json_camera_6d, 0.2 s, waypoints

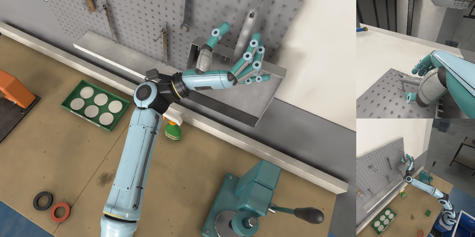R 139 -187 541, 51 -86 -10, 79 51 -34, 58, tips 19 18 147, 27 92 152, 4 96 147, -15 95 139, -46 147 100. Camera 1093, 1 -44 -90
{"arm": {"position": [0.139, -0.187, 0.541], "rotation": [-0.343, -0.092, -0.935, 0.792, 0.507, -0.340], "gripper": 0.058, "thumb": [0.019, 0.018, 0.147], "index": [0.027, 0.092, 0.152], "middle": [0.004, 0.096, 0.147], "ring": [-0.015, 0.095, 0.139], "little": [-0.046, 0.147, 0.100]}}

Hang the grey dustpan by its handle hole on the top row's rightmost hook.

{"arm": {"position": [0.105, -0.132, 0.507], "rotation": [-0.342, -0.094, -0.935, 0.792, 0.507, -0.340], "gripper": 0.061, "thumb": [0.018, 0.017, 0.148], "index": [0.025, 0.097, 0.151], "middle": [0.004, 0.095, 0.148], "ring": [-0.015, 0.092, 0.142], "little": [-0.046, 0.147, 0.101]}}
